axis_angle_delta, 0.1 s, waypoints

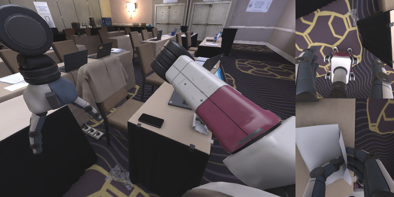R 408 -619 19, -30 -15 -94, -84 -43 33, 2, tips 0 -9 142, 23 10 145, 0 10 145, -23 10 146. L 531 -22 270, 0 0 -100, 0 -100 0, 126, tips 0 76 145, 23 -74 147, 0 -74 147, -23 -74 147. Camera 217 -53 521, 67 -50 -55, -60 -80 0

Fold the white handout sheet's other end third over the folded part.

right position: -0.3 -0.1 -0.1; rotation: 0.46 -0.89 -0.01 5.3; gripper: 1.3; thumb: 0.0 -0.8 0.3; index: 0.0 0.6 0.1; middle: 0.0 0.5 0.1; ring: 0.0 0.6 0.1
left position: 0.0 0.0 0.0
